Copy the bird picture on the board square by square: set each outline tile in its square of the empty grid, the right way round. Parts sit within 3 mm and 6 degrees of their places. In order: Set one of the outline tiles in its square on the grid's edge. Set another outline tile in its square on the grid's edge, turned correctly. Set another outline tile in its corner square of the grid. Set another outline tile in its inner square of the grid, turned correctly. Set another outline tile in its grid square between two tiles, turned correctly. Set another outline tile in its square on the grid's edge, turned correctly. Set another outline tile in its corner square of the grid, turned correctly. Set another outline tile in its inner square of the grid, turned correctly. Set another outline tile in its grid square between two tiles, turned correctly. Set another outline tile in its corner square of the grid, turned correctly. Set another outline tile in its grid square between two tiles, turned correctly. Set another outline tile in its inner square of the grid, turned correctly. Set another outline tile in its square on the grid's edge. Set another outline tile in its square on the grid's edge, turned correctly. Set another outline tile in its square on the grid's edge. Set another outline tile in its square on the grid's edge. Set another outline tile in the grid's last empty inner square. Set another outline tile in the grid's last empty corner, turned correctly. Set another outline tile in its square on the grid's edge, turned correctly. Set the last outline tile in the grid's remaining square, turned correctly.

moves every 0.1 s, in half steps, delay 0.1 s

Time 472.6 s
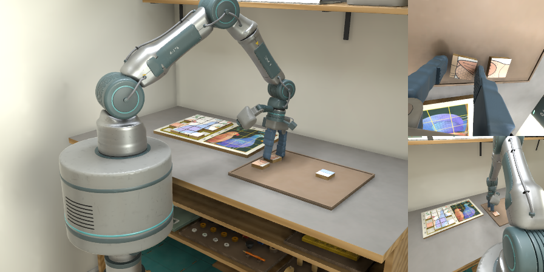C519 R557657641483598487423479440056e510524621

hold
hold
R497494500502500499493
R497484500
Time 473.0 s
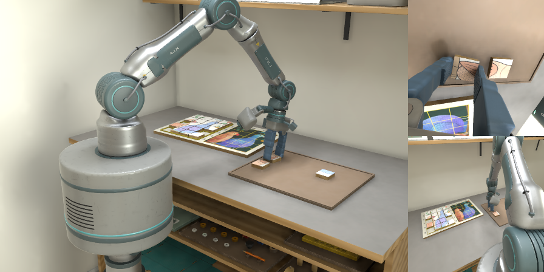C519 R557658642483598487423478440046e511524621

R496472501
R485462510500508500500
R470458526499522498500
R446462548500538500500
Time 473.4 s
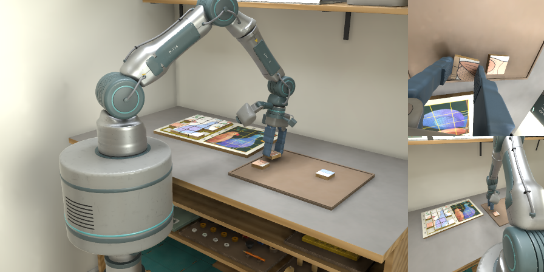C519 R556653642483598488421479442046e508521621

R425468567500554500500
R413478581501566502500
R406486588501572502500
R405492591503574500500
